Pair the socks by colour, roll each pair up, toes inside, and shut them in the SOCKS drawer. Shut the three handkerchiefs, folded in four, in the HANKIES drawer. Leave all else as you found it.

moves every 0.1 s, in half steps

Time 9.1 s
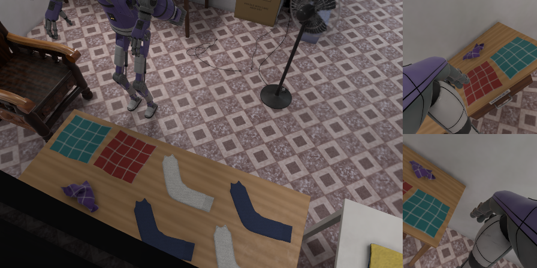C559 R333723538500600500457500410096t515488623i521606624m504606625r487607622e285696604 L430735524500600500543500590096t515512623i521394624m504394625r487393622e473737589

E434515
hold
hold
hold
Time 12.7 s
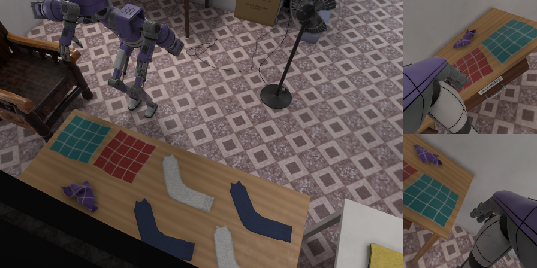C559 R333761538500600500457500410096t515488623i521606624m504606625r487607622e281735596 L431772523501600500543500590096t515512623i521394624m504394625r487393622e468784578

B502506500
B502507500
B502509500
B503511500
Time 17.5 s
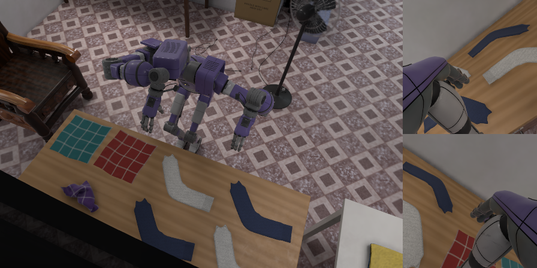C559 R457761425500600500457500410096t515488623i521606624m504606625r487607622e404735482 L554772410501600500543500590096t515512623i521394624m504394625r487393622e591784465

B511536500
B511536500
B511535500
B511535500
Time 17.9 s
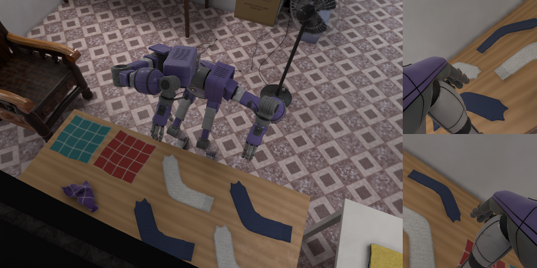C559 R469761413500600500457500410096t515488623i521606624m504606625r487607622e416735471 L566772399500600500543500590096t515512623i521394624m504394625r487393622e604784454

B510533500
B510532500
B510531500
B509530500
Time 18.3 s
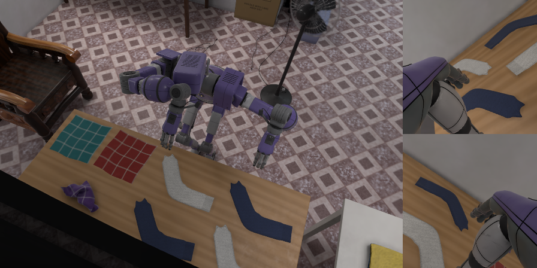C559 R480761403500600500457500410096t515488623i521606624m504606625r487607622e427736461 L577772388500600500543500590096t515512623i521394624m504394625r487393622e614784443

B509529500
B509528500
B508526500
B508525500
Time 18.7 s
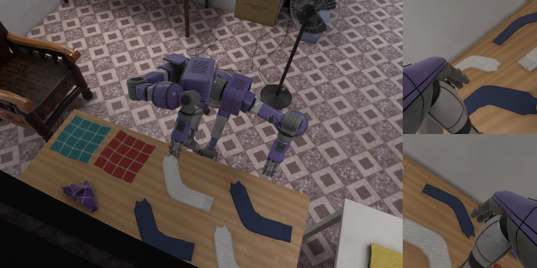C559 R490761394500600500457500410096t515488623i521606624m504606625r487607622e437736452 L587773379500600500543500590096t515512623i521394624m504394625r487393622e624784435

B507524500
B507523500
B507521500
B506520500
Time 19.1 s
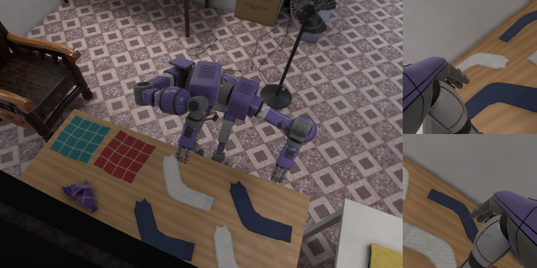C559 R497761387500600500457500410096t515488623i521606624m504606625r487607622e445735445 L595772372500600500543500590096t515512623i521394624m504394625r487393622e632784427

B506519500
B505517500
B505516500
B505515500
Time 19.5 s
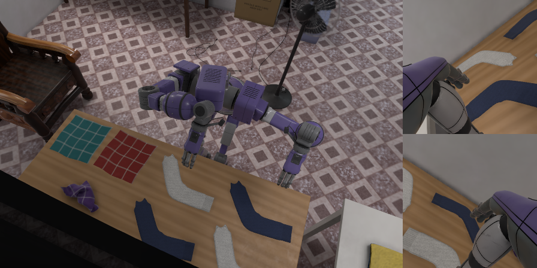C559 R503761382500600500457500410096t515488623i521606624m504606625r487607622e451736440 L601772367500600500543500590096t515512623i521394624m504394625r487393622e638784422

B504513500
B503511500
B503509500
B503508500
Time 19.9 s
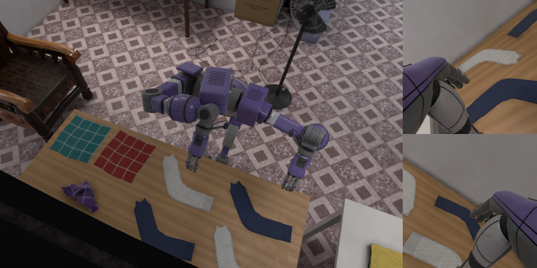C559 R507761378500600500457500410096t515488623i521606624m504606625r487607622e455735436 L605772363500600500543500590096t515512623i521394624m504394625r487393622e642784418

B502506500
B501505500
B501504500
hold
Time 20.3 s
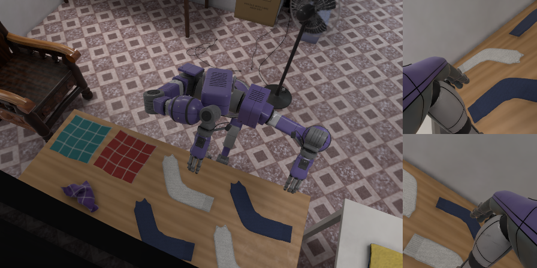C559 R509761377500600500457500410096t515488623i521606624m504606625r487607622e457736434 L606772362500600500543500590096t515512623i521394624m504394625r487393622e644784417

hold
hold
hold
hold
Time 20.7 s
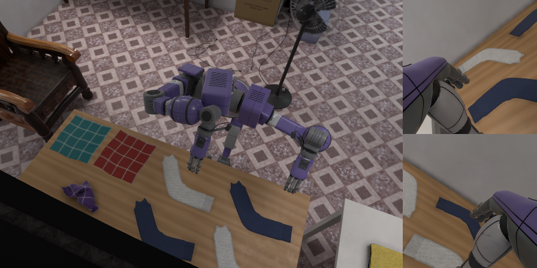C559 R509761376500600500457500410096t515488623i521606624m504606625r487607622e457735434 L606772362500600500543500590096t515512623i521394624m504394625r487393622e644784417

hold
hold
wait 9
B504500500
B516500500
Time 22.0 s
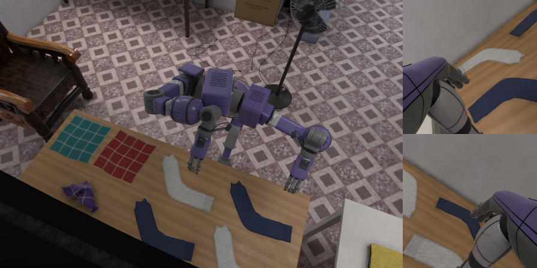C559 R509761376500600500457500410096t515488623i521606624m504606625r487607622e456736434 L606772361500600500543500590096t515512623i521394624m504394625r487393622e643784416

B532500500
B545500500
B549500500
B547500499
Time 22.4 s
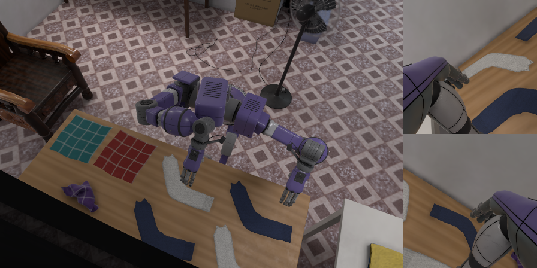C559 R501761360500600500457500410096t515488623i521606624m504606625r487607622e449736418 L598773345501600500543500590096t515512623i521394624m504394625r487393622e636784401

B538500499
B521500500
hold
hold
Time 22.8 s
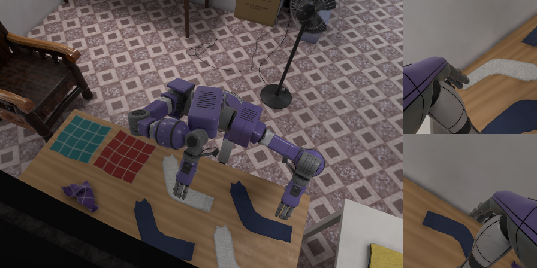C559 R496761349500600500457501410096t515488623i521606624m504606625r487607622e444736408 L593773335501600500543499590096t515512623i521394624m504394625r487393622e631784390

hold
hold
hold
hold
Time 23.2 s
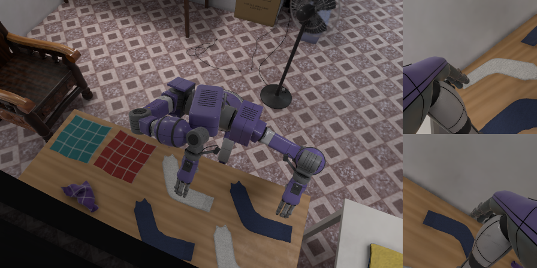C559 R497761351500600500457500410096t515488623i521606624m504606625r487607622e445736409 L594773336501600500543500590096t515512623i521394624m504394625r487393622e632784391

hold
hold
hold
Rm500499500
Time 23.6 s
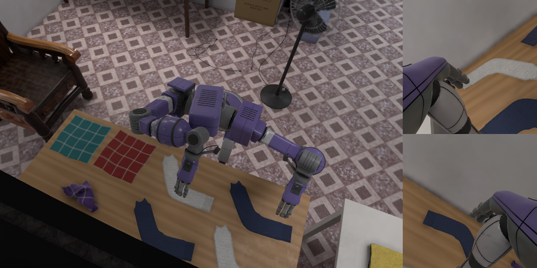C559 R497761351500600500457500410096t515488623i521606624m504606625r487607622e445736409 L594772336500600500543500590096t515512623i521394624m504394625r487393622e632784391

Ri498500500m500488501r500494501
Ri496500500m500457488r500467498
Ri495500500m502443464r502439474
Rm502458455r502446453
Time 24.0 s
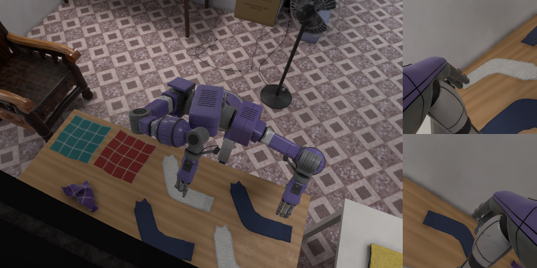C559 R497761351500600500457500410081t515488623i517606624m504561611r486568617e444736409 L594772336500600500543500590096t515512623i521394624m504394625r487393622e632784391

Ri498500500m502482467r504473451
Rr501494474
Rm500498493
Rr500500496
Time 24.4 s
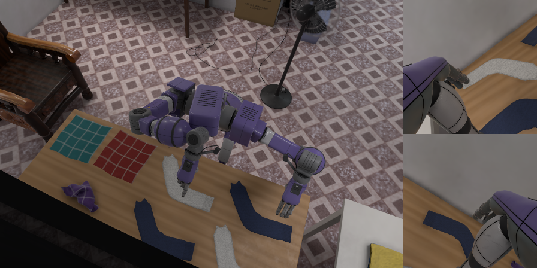C559 R497761351500600500457500410072t515488623i515605624m506544577r490540570e444735409 L594772336500600500543500590096t515512623i521394624m504394625r487393622e632784391

hold
R504502501501500496500
R508508503503498492500
R515514504506498485500e492504501
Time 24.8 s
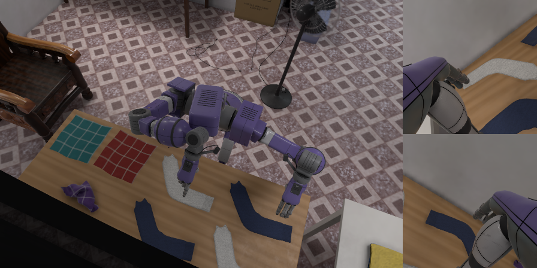C559 R498762351503600501458502409072t515488623i515606624m506543575r490540567e444736409 L594772336500600500543500590096t515512623i521394624m504394625r487393622e632784391

R523518507509498477500e490504503
R532518510512498470500e488510502
R538520515517498463500e486514500
R545516518518500455500e482516501
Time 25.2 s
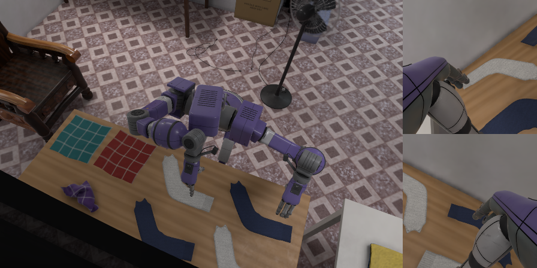C559 R506766354525596510461520410072t515488623i515606624m506543575r490540567e442738409 L594772336500600500543500590096t515512623i521394624m504394625r487393622e632784391

R552512523523502448500e476520503
R554504527528504441500e476522503
R559492528531508435500e473524506
R559476530536512428500e471528506
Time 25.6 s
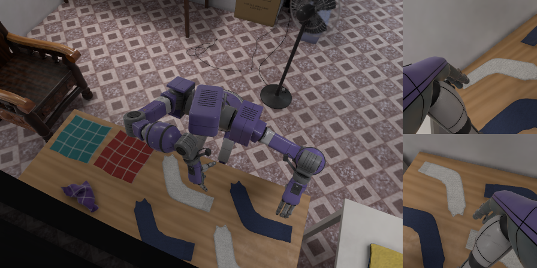C559 R519766360563573526474551418072t515488623i515606624m506543575r490540567e437743410 L594773336500600500543500590096t515512623i521394624m504394625r487393622e632784391

R554458527542516423500e471530506
R545442518549522420500e469532509
R533426505557526417500e469536509
R515412492564530412500e467538511
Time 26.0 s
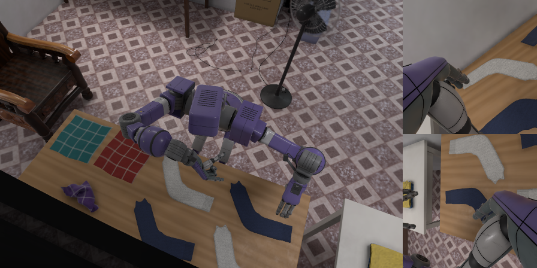C559 R531751364595515529504583445072t515488623i515606624m506543575r490540567e431749411 L594772336500600500543500590096t515512623i521394624m504394625r487393622e632784391

R492406473570534411500e466536515
R467408452576536412500e468540515
R442416434582538411500e470542514
R417436415586538413500e468542519 Le500502500
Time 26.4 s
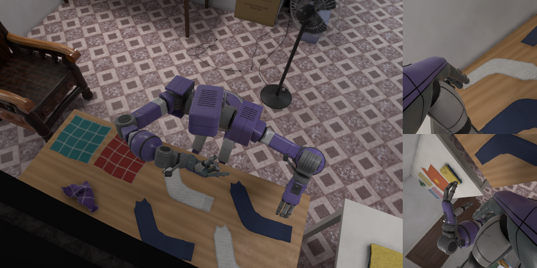C559 R525729353584446491553584488072t515488623i515606624m506543575r490540567e424757414 L594772336500600500543500590096t515512623i521394624m504394625r487393622e632784391

R395460400592538412500e469540521
R377492392597538413500e471540522
R368530396597538417500e471542524
R360564401601538419500
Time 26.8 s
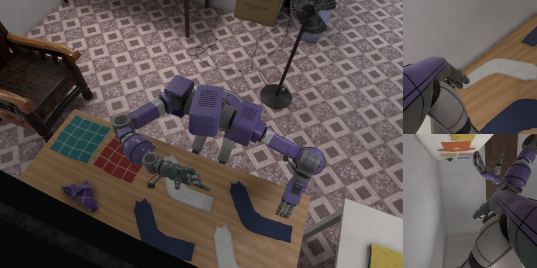C559 R497726328530439427594534511072t515488623i515606624m506543575r490540567e417765419 L594772336500600500543500590096t515512623i521394624m504394625r487393622e631784391

R367598416600534421500
R376624437598534423500
R387646460598534425500e480538527
R405654487593532432500e482536527
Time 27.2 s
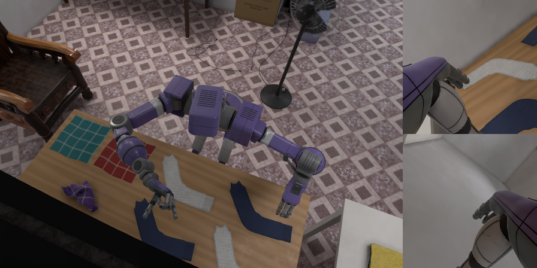C559 R468754313488503401596474488072t515488623i515606624m506543575r490540567e412772425 L594772336500600500543500590096t515512623i521394624m504394625r487393622e631784391

R423662511592530436500e482532529
R434660532590530441500e484528529
R440646549585530447500e484524531
R440630561579530456500e486520528
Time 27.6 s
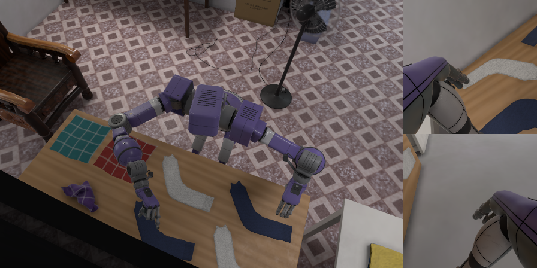C559 R453791320485570430571459443072t515488623i515606624m506543575r490540567e409779432 L594772336500600500543500590096t515512623i521394624m504394625r487393622e631784391

R441614567572530465500e486520530
R445586565559526475500e490516526
R446570562550522481500e490514526
R452554557542518486500e491512523
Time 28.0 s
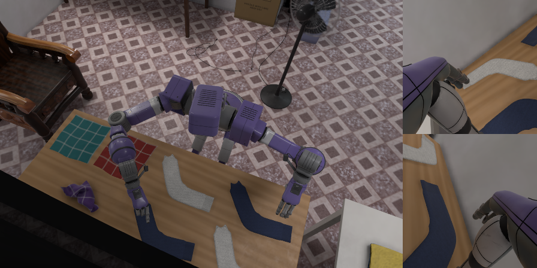C559 R440813336493596472550478416072t515488623i515606624m506543575r490540567e406783438 L594772336500600500543500590096t515512623i521394624m504394625r487393622e631784391

R459544554537514489500e494510517
R468532545529512492500e496508513
R477526536523510495500
R484516527518506495500
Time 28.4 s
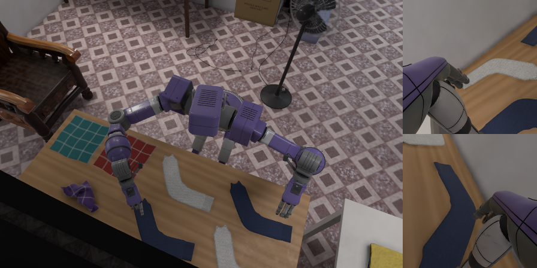C559 R433821347499600495540496409072t515488623i515606624m506543575r490540567e404785442 L594773336500600500543500590096t515512623i521394624m504394625r487393622e631784391

R490508516510504499500
R495504507504502499500
R498500502502500500500
R500500500
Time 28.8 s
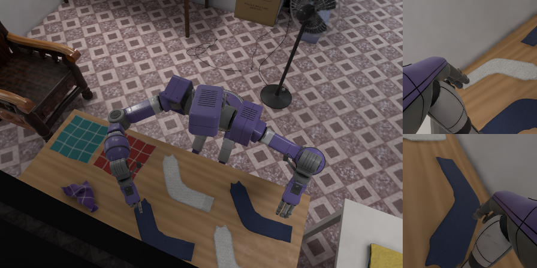C559 R432822350500600500539500408072t515488623i515606624m506543575r490540567e404785443 L594772336500600500543500590096t515512623i521394624m504394625r487393622e631784391

hold
hold
Lm500502500
Li498500500m500519499r500511501
Li496500500m500544485r500542494
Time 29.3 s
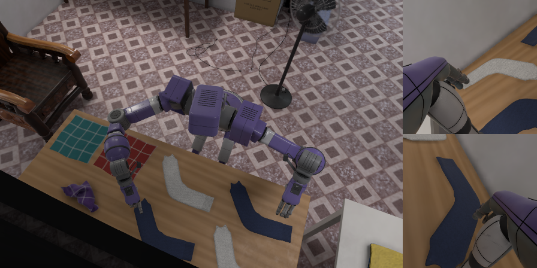C559 R432822350500600500539500408072t515488623i515606624m506543575r490540567e404785442 L594772336500600500543500590096t515512623i521394624m504400625r487396622e631784391

Li495500500m502554462r502563467
Lm502540457r503549448
Li498500500m502516470r502522457
Lr501503478
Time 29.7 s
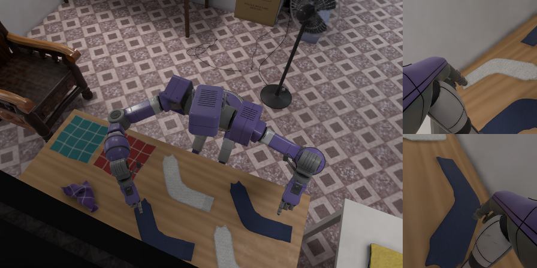C559 R432822350500600500539500408072t515488623i515606624m506543575r490540567e404785442 L594772336500600500543500590071t515512623i516396624m506456581r490460574e631784391

Lm500501494r500500492
Lm500500496
Lm500500497
L499504496500502502500
